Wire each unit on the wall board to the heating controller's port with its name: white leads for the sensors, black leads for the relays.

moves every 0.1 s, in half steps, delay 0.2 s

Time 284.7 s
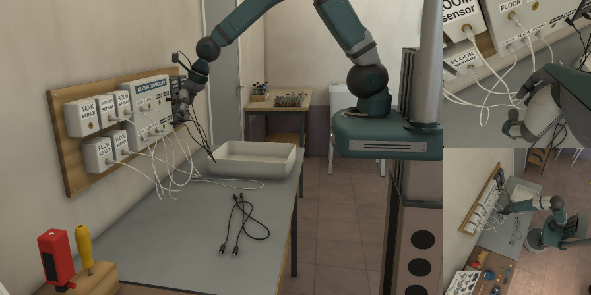C517 R462559518477580444461545580012t517528607i517566608m507543574e563458518

R526536487523444493500
R525534486522444494500
R525534483522444494500
R526536484522442494500
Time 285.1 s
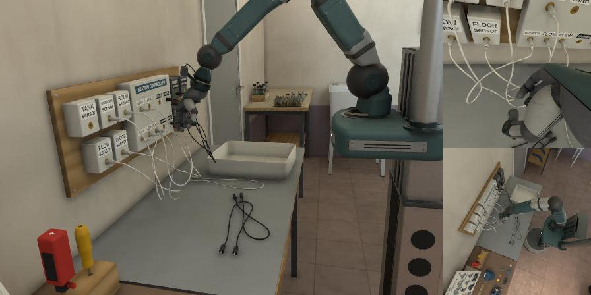C517 R469567516503589455432535564012t517528607i517566608m507543574e561459518

R526536484522442494500
R526534484520444495500
R528534483519444494500
R526536481519442494500
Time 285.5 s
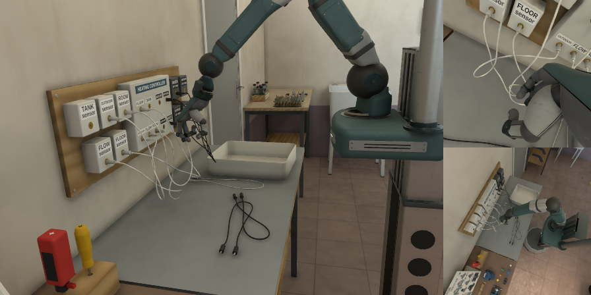C517 R474574514521594473413531539012t517528607i517566608m507543574e559460517

R526536481519442494500
R528536483517442495500
R528536483519442497500
R529534484516442497500
